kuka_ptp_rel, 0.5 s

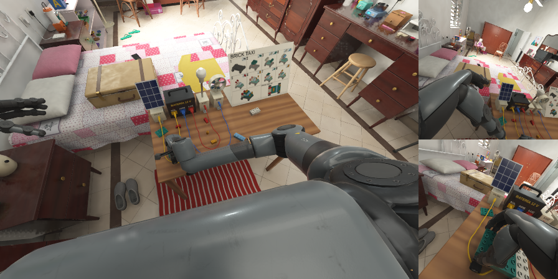R joints 41 28 -86 101 2 -61 103, 460 102 69, -1 28 -96, 100 9 1, 57, tips 17 10 124, 27 83 125, 6 83 124, -14 43 57. L joints -67 85 45 110 -21 30 167, 467 389 395, 24 -77 -59, -95 -30 1, 96, tips 17 13 122, 29 -106 123, 6 -107 125, -18 -107 121. Torso joints 750. Camera 115 -15 708, 49 -11 -86, -22 -97 0

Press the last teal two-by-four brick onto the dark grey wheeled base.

R: PTP_REL {A1 -0.66, A2 -0.30, A3 -0.25, A4 -1.41, A5 -0.85, A6 1.17, A7 0.27}
R: GRIP(42.2)
